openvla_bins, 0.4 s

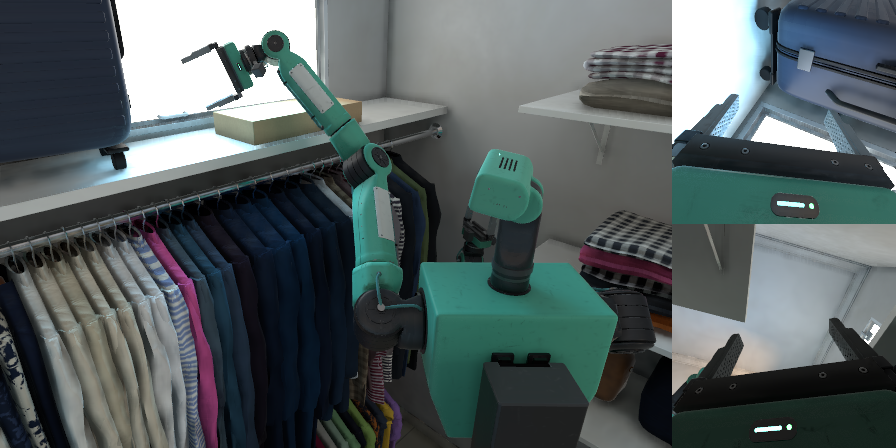R 493 -49 1542, 6 -88 -46, -34 -45 83, 110. L -335 -343 1122, -90 44 -7, -35 -80 -49, 109. Camera 1096, -1 -91 -41

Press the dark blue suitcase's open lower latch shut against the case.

done
